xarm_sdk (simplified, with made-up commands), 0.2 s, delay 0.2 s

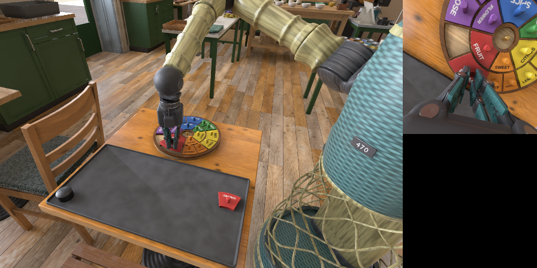R 615 -360 809, 0 0 -100, -93 36 0, 12. Base. Camera 742 229 1299, -30 -74 -61, -93 36 3
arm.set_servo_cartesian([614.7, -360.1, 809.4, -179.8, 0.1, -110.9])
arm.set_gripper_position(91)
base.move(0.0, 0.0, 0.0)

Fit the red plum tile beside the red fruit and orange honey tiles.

arm.set_servo_cartesian([615.5, -359.8, 804.9, -179.8, 0.1, -111.1])
arm.set_gripper_position(1)
